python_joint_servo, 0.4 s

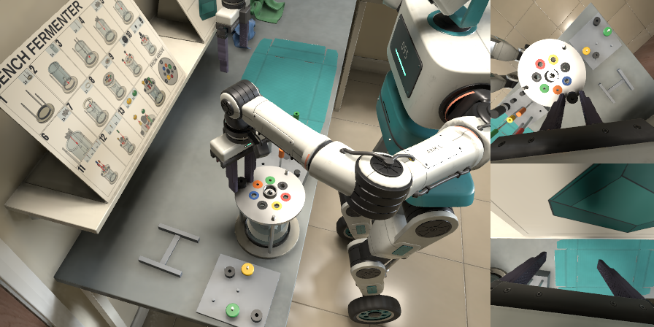R joints 103 37 -97 76 -80 94 -119, 550 -240 232, 0 0 -100, -39 -92 0, 128. L joints 104 38 -102 87 -79 87 -4, 518 211 196, 0 1 -100, 78 63 0, 36. Torso joints 384. Base. Camera 501 791 973, 1 -63 -77, -100 -2 0
right.servo_j([1.803, 0.644, -1.687, 1.321, -1.396, 1.637, -2.069])
right.gripper.move(0.128)
left.servo_j([1.811, 0.662, -1.783, 1.510, -1.381, 1.526, -0.070])
left.gripper.move(0.036)
torso.move(0.384)
base.move(0.000, 0.000, 0.000)

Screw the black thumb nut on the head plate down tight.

right.servo_j([1.803, 0.644, -1.687, 1.322, -1.396, 1.637, -2.068])
left.servo_j([1.850, 0.658, -1.839, 1.517, -1.352, 1.492, 0.801])
